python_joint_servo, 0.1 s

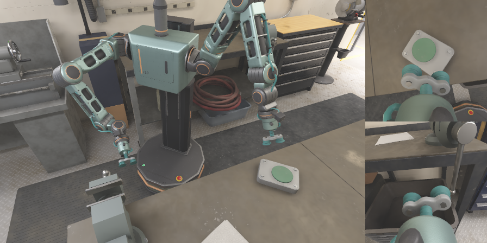R joints 94 5 31 102 -44 46 87, 579 102 866, 67 68 -29, 73 -66 16, 40. L joints 165 20 -50 128 1 6 143, 366 648 1016, 30 41 -86, 33 -89 -31, 40. Torso joints 669. Camera 1018 547 1598, -70 -30 -65, -39 92 0
right.servo_j([1.634, 0.089, 0.534, 1.773, -0.770, 0.797, 1.514])
right.gripper.move(0.040)
left.servo_j([2.884, 0.350, -0.878, 2.240, 0.023, 0.101, 2.494])
left.gripper.move(0.040)
torso.move(0.669)

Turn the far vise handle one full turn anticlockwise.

right.servo_j([1.474, 0.032, 0.468, 1.583, -0.973, 0.774, 1.400])
left.servo_j([2.885, 0.350, -0.880, 2.241, 0.022, 0.101, 2.492])
